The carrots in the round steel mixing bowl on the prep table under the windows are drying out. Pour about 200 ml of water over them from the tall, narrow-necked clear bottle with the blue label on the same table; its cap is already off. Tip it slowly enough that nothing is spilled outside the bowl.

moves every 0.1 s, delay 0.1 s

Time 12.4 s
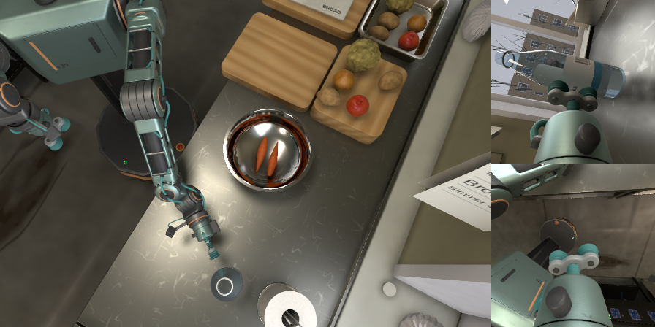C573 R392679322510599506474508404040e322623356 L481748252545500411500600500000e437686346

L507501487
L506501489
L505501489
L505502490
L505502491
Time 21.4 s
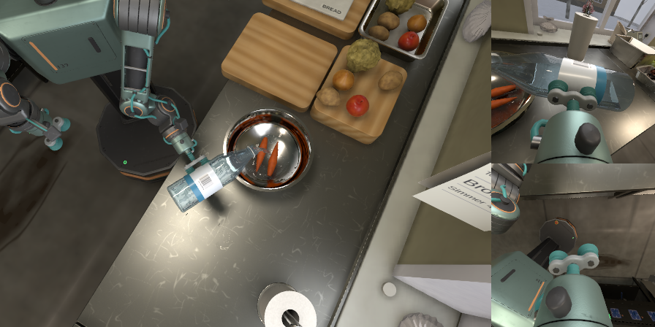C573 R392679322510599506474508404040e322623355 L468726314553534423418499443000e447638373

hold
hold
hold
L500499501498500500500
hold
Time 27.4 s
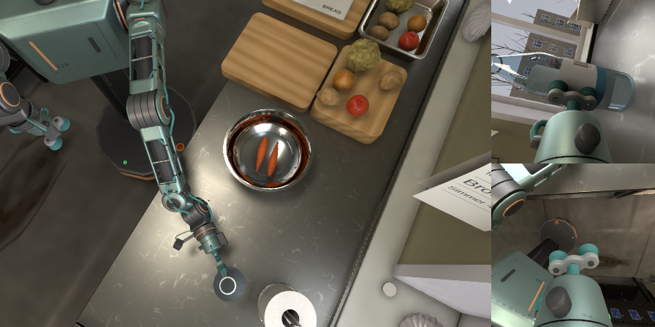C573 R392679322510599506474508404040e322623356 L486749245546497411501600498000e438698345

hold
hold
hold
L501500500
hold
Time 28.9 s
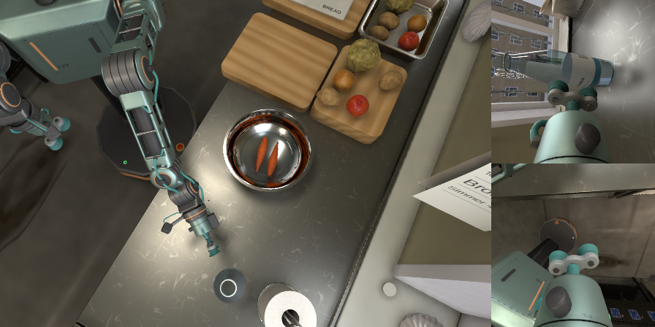C573 R392679322510599506474508404040e322623356 L479737257543535417484594531040e434665352

L497473507517500509500
L497472507518500509500
L497473505517500509500
L498475504515500508500
L499479503512500506500
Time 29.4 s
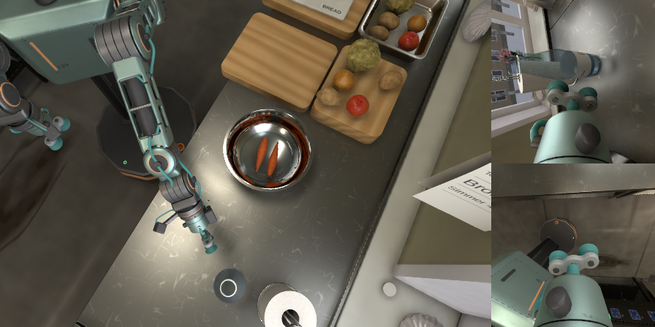C573 R392679322510599506474508404040e322623356 L478724260536563431471578556040e435650361

L499485502508500504500
L499492501505500503500
hold
L500499500
hold
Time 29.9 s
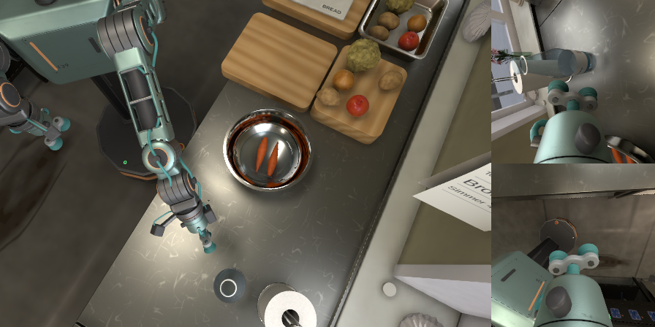C573 R392679322510599506474508404040e322623356 L477717261531574441466567566040e437647363

hold
hold
hold
L500501499
hold
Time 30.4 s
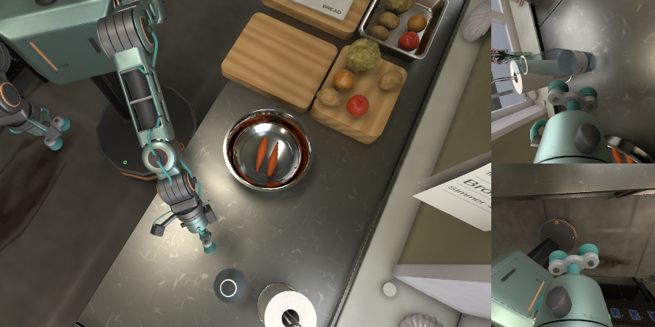C573 R392679322510599506474508404040e322623356 L477717261531574441466567566040e437647363

L500501500
hold
hold
hold
hold
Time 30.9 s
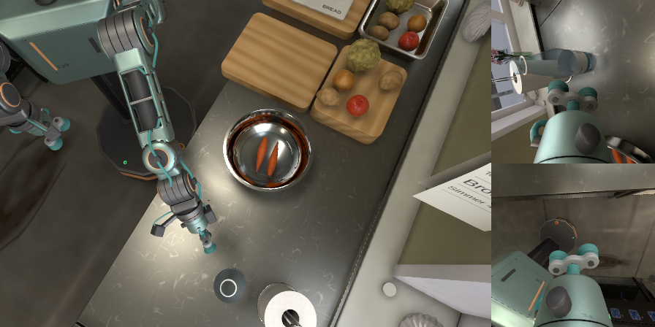C573 R392679322510599506474508404040e322623356 L477717261531574441466567566040e438648363

hold
hold
hold
hold
hold
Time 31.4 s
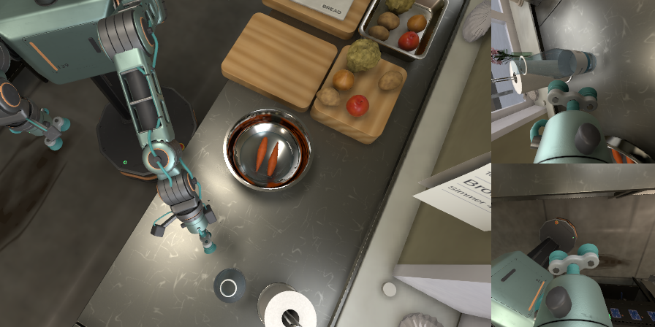C573 R392679322510599506474508404040e322623356 L477717261531574441466567566040e438648363

hold
hold
hold
hold
hold
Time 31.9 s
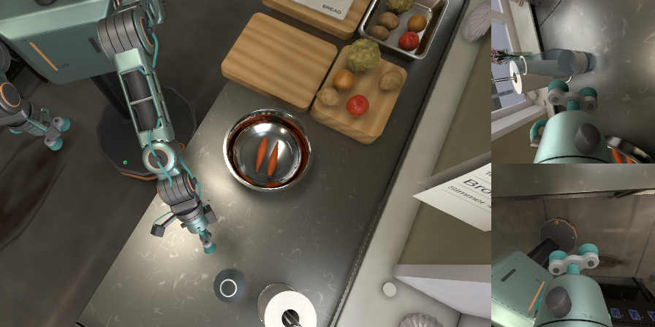C573 R392679322510599506474508404040e322623356 L477717261531574441466567566040e438648363

done
